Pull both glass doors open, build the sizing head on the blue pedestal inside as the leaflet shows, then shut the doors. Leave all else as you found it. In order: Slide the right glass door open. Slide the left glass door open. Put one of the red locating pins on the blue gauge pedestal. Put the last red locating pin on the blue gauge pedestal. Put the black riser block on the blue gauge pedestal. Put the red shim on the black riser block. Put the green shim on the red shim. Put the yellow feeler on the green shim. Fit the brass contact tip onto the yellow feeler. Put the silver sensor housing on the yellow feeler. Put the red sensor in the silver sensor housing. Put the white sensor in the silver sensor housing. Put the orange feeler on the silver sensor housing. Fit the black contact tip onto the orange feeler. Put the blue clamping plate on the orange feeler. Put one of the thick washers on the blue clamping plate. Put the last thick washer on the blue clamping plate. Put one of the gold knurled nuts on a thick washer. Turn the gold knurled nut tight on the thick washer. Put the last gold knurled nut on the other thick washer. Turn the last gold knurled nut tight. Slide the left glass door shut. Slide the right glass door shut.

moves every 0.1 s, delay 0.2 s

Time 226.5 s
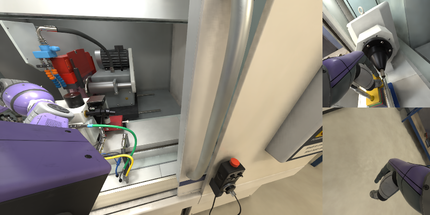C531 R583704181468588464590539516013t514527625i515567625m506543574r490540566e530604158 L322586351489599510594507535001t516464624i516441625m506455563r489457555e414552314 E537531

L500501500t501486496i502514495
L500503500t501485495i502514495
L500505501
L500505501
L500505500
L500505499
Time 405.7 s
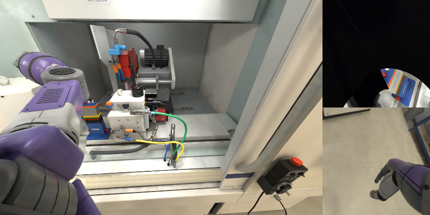C531 R583704181468588464590539516013t514527625i515567625m506543574r490540566e530603158 L386567383500600500447500415012t516472624i515435625m507455562r490457556e430528326 E537531

L500501500500485500500t500501500
L500501500500467500500t500502500i500498500e541500516
L500500501500455500500t500502500i500498500
L501500500499450500500t500502500i500497500
L500500499499450501500t500502500i500499500
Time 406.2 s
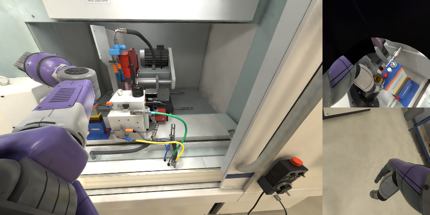C531 R583704180468588464590539516013t514527625i515567625m506543574r490540566e530603158 L385567384500600500483500401016t516475625i515433625m507455562r490457556e444529331 E537531

L500500499499449501500i500499500m500501502r500501502
L500500500499449501500i500499500m500502506r500502506e539513502
L500500500500449500500m500502507r500503507
L499499500500449501500m500501507r500502506
L499500500499449501500i500499500m500500506r500501505
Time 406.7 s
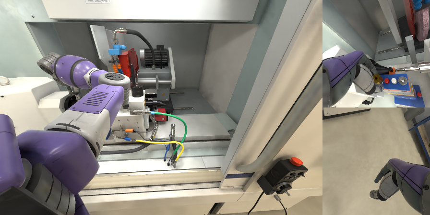C531 R583704181468588464590539516013t514527625i515567625m506543574r490540566e530603158 L386567383501600500566499425018t515477625i515431625m507457568r490459561e464535333 E537531

L499500501499449501500m500500502
L499500501499449501500m500500502
L499500501500450501500m500499502
L499499500500454501500
L499499500500462500500
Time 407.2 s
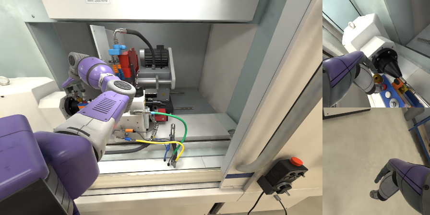C531 R583704181468588464590539516013t514527625i515567625m506543574r490540566e530603158 L386568384501600499600499505019t515477625i515430625m507457573r490460566e461540333 E537531

L499500499500477500500
hold
hold
hold
hold
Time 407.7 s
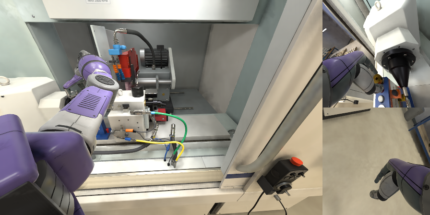C531 R583704181468588464590539516013t514527625i515567625m506543574r490540566e530603158 L385567383500600499591500540019t515477625i515430625m507456574r490460566e450536332 E537531

Lt500498500
Lt500494500i500504500
hold
Lt499495500
Li499504500
Lt500498499i500501500
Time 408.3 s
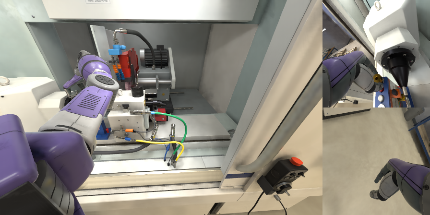C531 R583704181468588464590539516013t514527625i515567625m506543574r490540566e530603158 L385567383501600500592500540012t515472625i515433625m507456574r490460566e450536332 E537531

Lt501494498i501505499m500500499r500500499
Lt501490497i502509498m500500497r500500497
Lt501488497i501510497
L500500500500512500500i501510497m500500497r500500497
L500500500500528500500m500500497r500500497
L501500500500541500500m500500497e541513502
L501499500500547500500m500500497r500500497
L500499500500550500500
